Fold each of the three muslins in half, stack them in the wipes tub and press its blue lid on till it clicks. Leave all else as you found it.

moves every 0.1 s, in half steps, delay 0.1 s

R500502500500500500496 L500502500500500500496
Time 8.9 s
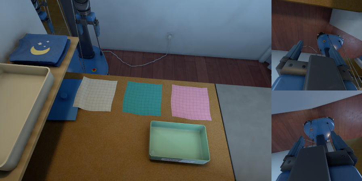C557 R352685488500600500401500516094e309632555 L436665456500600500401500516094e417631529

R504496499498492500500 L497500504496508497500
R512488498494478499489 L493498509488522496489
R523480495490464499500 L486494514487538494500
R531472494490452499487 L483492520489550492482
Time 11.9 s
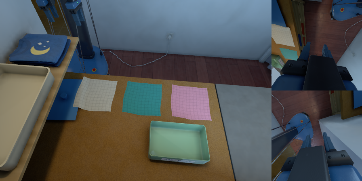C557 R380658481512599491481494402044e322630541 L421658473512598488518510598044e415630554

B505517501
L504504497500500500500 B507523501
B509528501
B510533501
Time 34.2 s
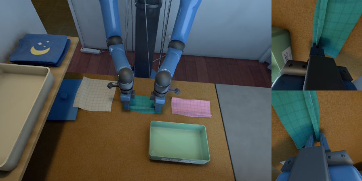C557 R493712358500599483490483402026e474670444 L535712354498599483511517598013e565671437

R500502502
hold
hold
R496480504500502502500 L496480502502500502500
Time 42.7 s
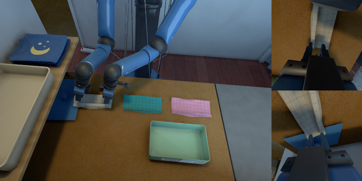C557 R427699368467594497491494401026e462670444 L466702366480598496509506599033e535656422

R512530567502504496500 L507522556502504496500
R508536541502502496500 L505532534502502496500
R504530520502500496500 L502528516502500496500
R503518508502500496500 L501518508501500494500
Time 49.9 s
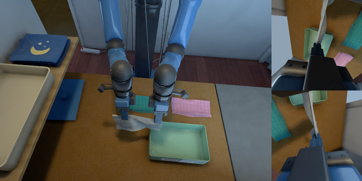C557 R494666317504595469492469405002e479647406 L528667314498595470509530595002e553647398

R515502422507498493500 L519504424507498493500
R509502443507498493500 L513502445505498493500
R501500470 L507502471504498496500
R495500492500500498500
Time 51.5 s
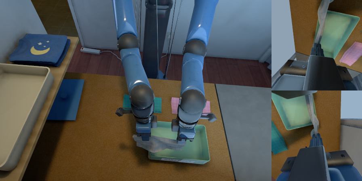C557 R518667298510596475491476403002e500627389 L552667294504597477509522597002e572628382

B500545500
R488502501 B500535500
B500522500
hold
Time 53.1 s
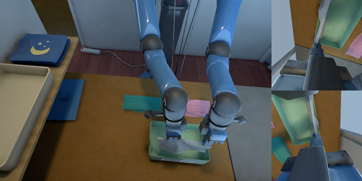C557 R540667296510596475491476403002e522627387 L574666292504597477509522597002e594628380

hold
hold
hold
R500520502500500502500 L500522504500500500500
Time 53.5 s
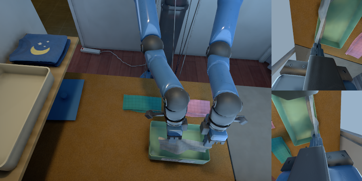C557 R540667296510596475491476403002e522627387 L574667292504597477509522597002e594628380

R500544502498500504500 L503546506500500502500
R498564496498500504500 L500568498
R491576491498500504500 L493578491500500502500
R487582489 L487582491502500502500
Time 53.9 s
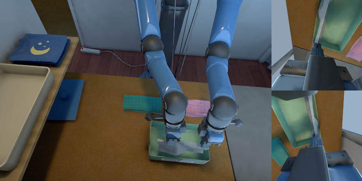C557 R540675295508596475492476403002e522629388 L574675293503597478509522597002e595631381

R487582495500500502500 L488580497502500502500
R502570520502502504500 L502570520502500502500
R518560544504502504500 L518560544504500502500
R526552560506500503500 L528552558504500500500
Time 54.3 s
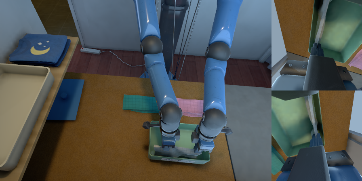C557 R539692296506597476492476403002e522630389 L573692293502598480508520598002e595631382

R528548564508500503500 L528548562504500500500
R522552558508502503500 L522552558506500499500
R515556549508500501500 L515556549506500501500
R508550537508500501500 L507548535506500501500
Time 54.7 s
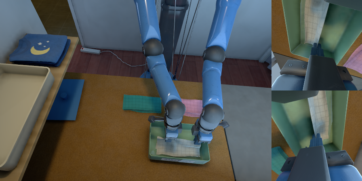C557 R544703309503598481492481402002e525641397 L579703306502599483508517598002e599646392

R504534524508500501516 L504536524506500499515
R503518512506500501500 L503518514506500499500
R502504504506500501500
hold
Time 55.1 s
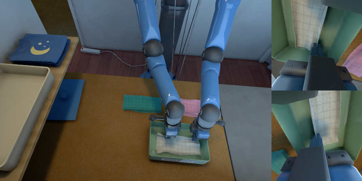C557 R545710314502599486492486401002e525643399 L580710312501599487508513599004e600650396

R500502500 L500500498502500500500
hold
hold
hold
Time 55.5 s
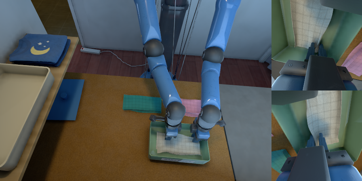C557 R546711315502599488492488401018e526642398 L580710312501599489508511599017e600649395

hold
hold
R500478500 L500480500498500500500
R500452500 L500452500
R500430500502500502500 L500428502496500502500
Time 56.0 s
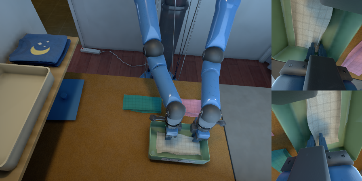C557 R546709314502599488492488401018e526642399 L580709312501599488508512599017e600650396

R501416506 L500414504
R508416521 L510416521498502502500
R516432543502502502504 L522432540496502502505
R525466568 L534466563496502500500
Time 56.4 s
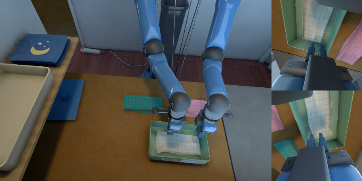C557 R546691316501599489492489401018e526643400 L581691313500599486508514599017e601651397

R532498585500502502507 L542496580496502500507
R535518593502502500500 L545518590
R533526591502502500509 L543528590498502500510
R530536588 L542536584500502500500
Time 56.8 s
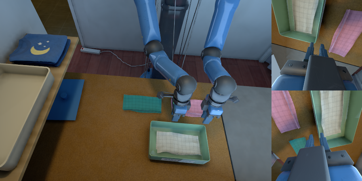C557 R552687333500599489491489401025e528654411 L589687329499598482509518598024e606662411

R530544586504502500503 L540544583504502500500
R530546584 L540548583506500499500
R530546584 L540548581506500499505
R530546584502502500500 L540546581508502499500
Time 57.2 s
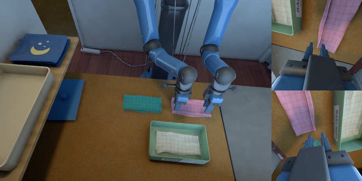C557 R559696352500600491489491401030e527663426 L598696348498599484510517598027e612670429

R528544580504502500503 L537544577508502499500
R522536566 L530538563508502499500
R517528549 L525528548506500499500
R511518529504500500500 L515518529506500497500
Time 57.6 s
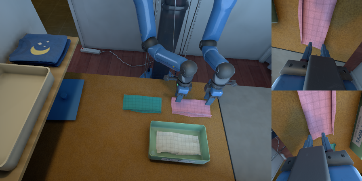C557 R565704369500600492488492401033e525669439 L606704364498599489512511599032e615674445

R505510514 L507512513506500497500
R502506504
hold
hold
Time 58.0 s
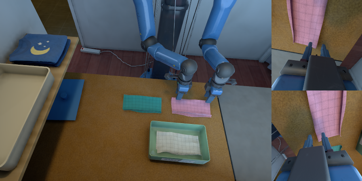C557 R567707373500600494488494401033e525669441 L608707368499600492512508599032e616674448

hold
R491506495 L496506496502500500500
R483514490502498500500 L491512493504498500500
R485524491 L493522493
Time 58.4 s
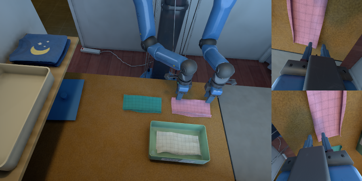C557 R566707373500600494488494401033e525669441 L608707368499600493511507599032e615674448

R491530495502498500500 L497530494502498500500
R496528498 L500528498
R500520500 L500522502502500500500
R500514502 L500516502
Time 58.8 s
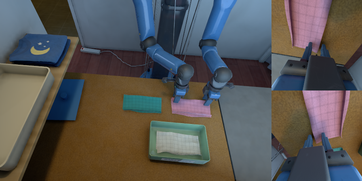C557 R564712371500600495490495401033e524670441 L607712366500600495510505599032e615674447

R500510502 L500510500
R500506500
R500506500
hold
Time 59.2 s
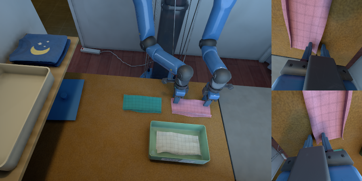C557 R564714371500600495490495401033e523670442 L607714367500600495510505599032e615674447

R500506500502500500467 L500506500502500502467
hold
hold
L500506500500500500500
hold
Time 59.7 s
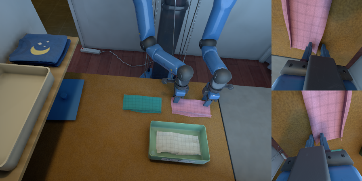C557 R564714371500600495490495401017e524670441 L607714366499600495510505599028e615674446

hold
hold
hold
hold
hold
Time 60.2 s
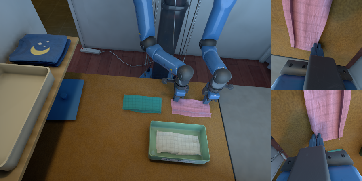C557 R564714371500600495490495401006e524670441 L607714366500600495510505599002e615674447

R498486498500500500500 L500484498498500500500
R497466494498500500500 L499466494494500501500
R499472494 L499474494
L500492498498500500500
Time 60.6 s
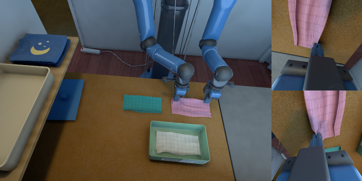C557 R564709370500600494490494401002e524669441 L607709366499600492510508599002e615674447

hold
hold
R497474488490500499500 L497476488490500501500
R491446473482500500500 L492446477480500502500
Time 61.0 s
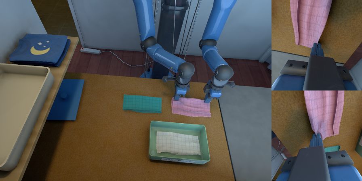C557 R564708370500600493490493401002e524669440 L607708365499600491510509599002e615674446

R486426463480500500500 L489424467478500502500
R484414455480500498500 L484416459478500502500
R477414448480498498500 L477416450478500502500
R468424443482498500500 L470422443480500502500
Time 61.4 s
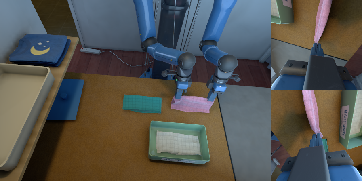C557 R561690361502598478490478403002e525668438 L604691357497597474510526596002e615673443

R462432435484498500500 L462430437482498502500
R455438430486500499500 L455440432484498502500
R449444428488500501500 L451444428488500501500
R449450427492498501500 L449448427492500501500
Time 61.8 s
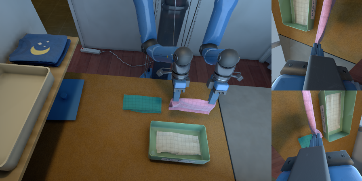C557 R552675347503594467491467406002e525665429 L595675343497593463509538592002e611670430

R452460420 L452458420
R458468414498500502500 L458470414502498500500
R465482407500500502500 L465484407506498499500
R469494403502500502500 L471494402508500497500
